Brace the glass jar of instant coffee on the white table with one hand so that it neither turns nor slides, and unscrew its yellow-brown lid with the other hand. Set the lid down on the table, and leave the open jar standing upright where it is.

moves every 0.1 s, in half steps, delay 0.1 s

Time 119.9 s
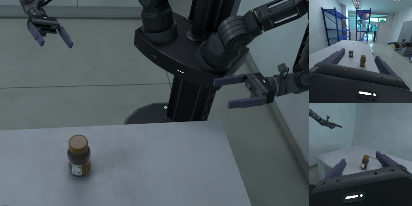C546 R433716527555507417425459447110e454693641 L573692452403507478480517596110e661649539

hold
R504500494503504501500 L496502500501498497500
R507502483504508500500 L487506495505494491500
R511506468510516502500 L471516492509486482500
R518512451516526501500 L455526486514478473500
R524514439521534501500 L446532484517474467500
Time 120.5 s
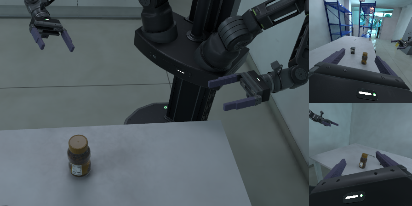C546 R435718519545514412420462454110e456687643 L566696450407521470473514595110e656643541

R524516435522536500500 L444534485521474465500
R526518434522536500500 L441536484524474466500
R526518434524536499500 L438538483525474465500
R526516434523536498500 L432544484524478468500
R527516436522536496500 L423550484524482473500
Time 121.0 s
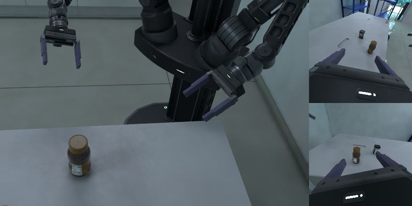C546 R442723501514533407407471476110e458672640 L549707446428557460455506589110e637629538

R527518438524536495500 L417554485519490480500
R527518438524536495500 L415558486513498489500
R527514442522532494500 L422554487507506496500
R526512449519528493500 L432550489501512502500
R524512453519528493500 L436548491497514508500
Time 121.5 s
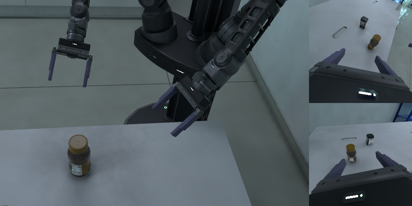C546 R448728484490551415402480500110e458653617 L527722442434568467455500589110e615625517

R525512450518528491500 L432552493494520514500
R525512446520530490500 L429556488491524518500e442538413
R528512444522530489500 L425558483490526520500
R532512442521530488500e521494403 L423560484491526522500
R533516444520532486500 L423562489492528524500
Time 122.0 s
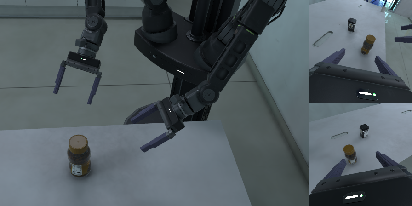C546 R455732469474567430404488525110e466644589 L506739440419555480476499597110e598637494

R535518445519530484500 L424562490493528526500
R536516442516530483500 L424562490494530525500
R535518443516530483500 L425562492495530527500
R533518448514526484500 L438558497497530526500
R530514456511522486500 L452550501498528523500
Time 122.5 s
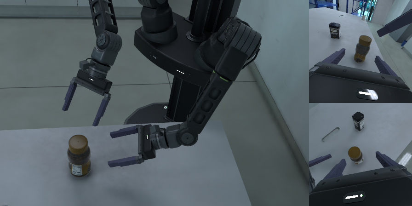C546 R463737453469581451413497549110e468654565 L486758438406535504504499600110e583666474

R521508470506516490500 L469532504498520519500
R512504483504510494500 L482520504499512512500
R505500493 L493508504498506505500
hold
hold
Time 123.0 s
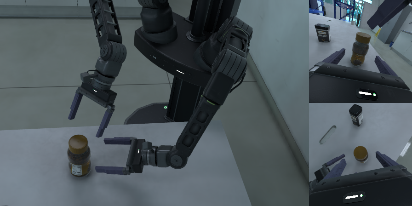C546 R467739448470585457417500556110e471658557 L481763438405526515515500599110e579679470

hold
hold
L501496502
R500496504
hold
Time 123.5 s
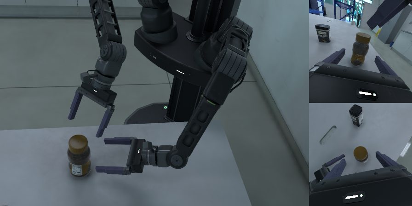C546 R467739448470585456417500556110e470658558 L481763438405526514515500599110e579679470

hold
hold
R497504499499500498476 L493504504500500500489
R496510495 L482512504
R491518491 L466526508
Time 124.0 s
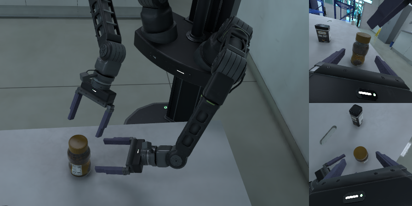C546 R466740447471585456417500556104e470659557 L479764438405526514515500599110e578681470

R490526485 L455536509
R488532484 L446540508500500500500
R488534484500500500500 L440536509
R488532484 L437528513
R489530486 L439520512
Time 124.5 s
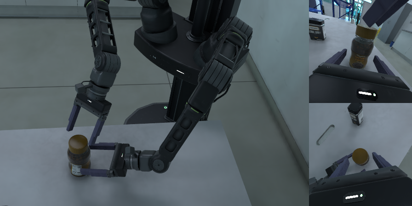C546 R462749442471585457417500556086e470666552 L464774441405526515516499599099e569694472

R489526487 L446514508
R493522490 L457510508
R496514493 L470506508
R499506498 L484502503
R500500500 L492500502
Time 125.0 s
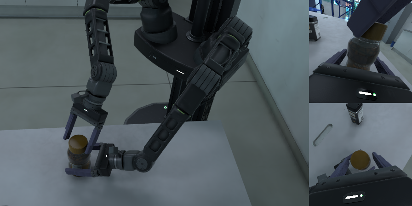C546 R461754439471585456417500556086e470670549 L454777442405526515515500599099e563701475

L499498503
hold
hold
hold
hold
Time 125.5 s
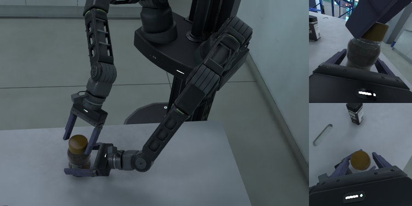C546 R460754439471585456417500556086e470670549 L453777442405526515515500599099e563701475

hold
hold
hold
R503498501500500500460 L501498502500500500460
R503498501500500500460 L501498502500500500460
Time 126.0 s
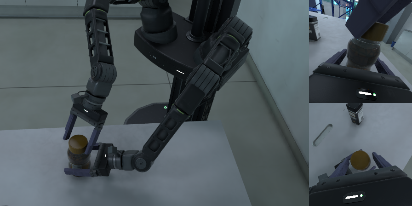C546 R461754439471585456417500556086e471670549 L453777442405526515515500599099e563701475

R502498504500500500460 L501498502500500500460
hold
hold
L502498504500500500460
R501498502500500500460 L502498504500500500460
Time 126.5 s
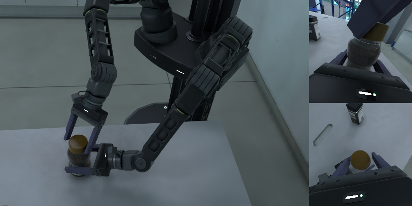C546 R461754440471585456417500556073e470670549 L453777442405526515515500599076e563701475

R501498502500500500460 L501498502498502501460
R501498502500500500460 L501498502498500501490
R501498502500500500490 L501498502500500500490
R501498502500500500490 L501498502500500500490
R501498502500500500490
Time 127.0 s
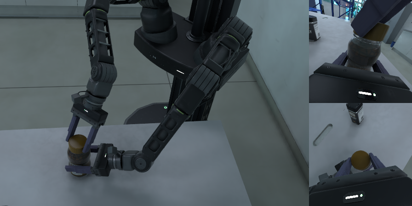C546 R461754439471585457418500557064e471670549 L453777442405526515515500599075e563701475

R501498502500498500500
R501498502498494501500
R501498502498486501500
R503498501500476500500
R503498501500466500500
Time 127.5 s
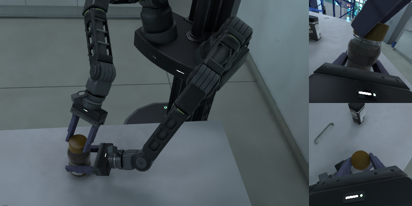C546 R461754439474585454413500549064e469670551 L453777442404526513514500599075e563701475

R503498501498456501500
R503498501500448500500
R505498502500442500500
R505498502500440500500
R505498502500442500500
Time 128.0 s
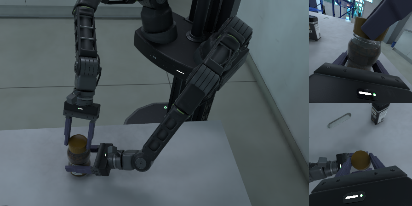C546 R462754439498585448400500504064e460677558 L453777442405526514515500599075e563701475

R504498503500444500500
R504498503500442500500
R504498503498444501500
R504498503498446501500
R504498503498454501510
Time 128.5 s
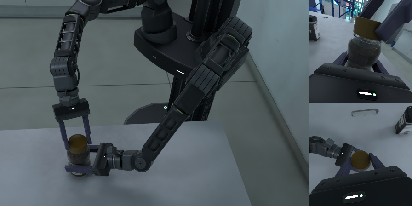C546 R462754439526585454412501453064e460691554 L453777442405526515515500599075e562701475

R504498503498468501508
R504500503498482501512
hold
hold
hold
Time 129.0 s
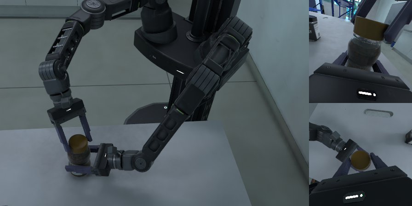C546 R463754440533585458421501439076e463694550 L453777442405526515515500599075e563701475

R501498502501506502500
R500498500501516502500
R498496501500532500500
R498496501500552500500
R498498501500564500500
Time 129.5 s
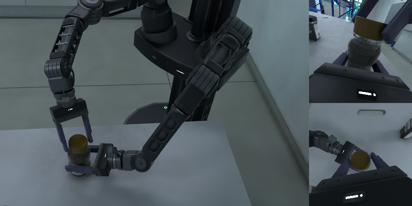C546 R462754439521585452408500460076e459689556 L453777442405526515515500599075e563701475

R498498501500570500500
R498498501500572500500
R499498503500574500500
R497498504500572500500
R496496502500570500500e543470466
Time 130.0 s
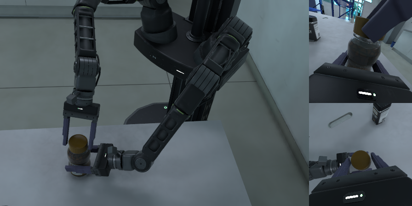C546 R461754439487585449403500526076e464672555 L453777442405526515515500599075e563701475

R497496504500560500474
R500498504500542500500
R499498503500524500500
hold
hold
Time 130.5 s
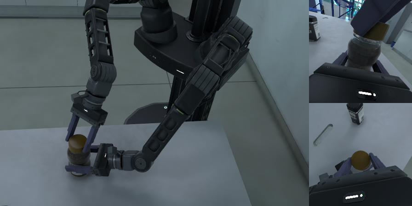C546 R461754439471585456418501557065e471670549 L453777442405526515516500599075e562701475

hold
hold
hold
hold
hold
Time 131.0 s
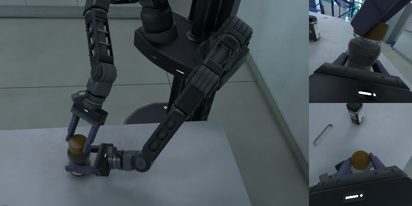C546 R461754439471585456417501556064e471670549 L453777442405526515515500599075e563701475

hold
R501498502500494500500
R501498502500484500500
R503498501500470500500
R503498501500458500500
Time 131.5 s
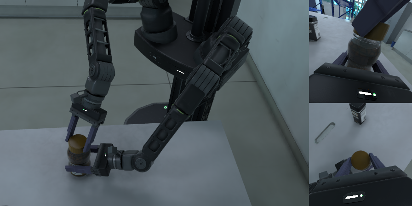C546 R461754439476585453411501546064e468670552 L453777442405526515515500599075e563701475

R503498501500452500500
R504498503500450500500
R504498503498450501500
R505498502500450500500
R505498502500450500500
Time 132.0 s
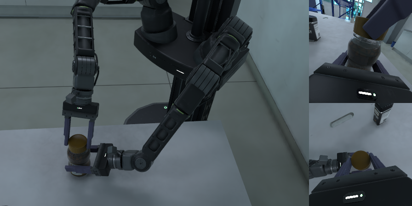C546 R462754439500585447400501501064e460678558 L453777442405526515515500599075e563701475

R505498502500450500500
R504498503500450500500
R504498503500450500500
R504498503498452501500
R504500503499454503510
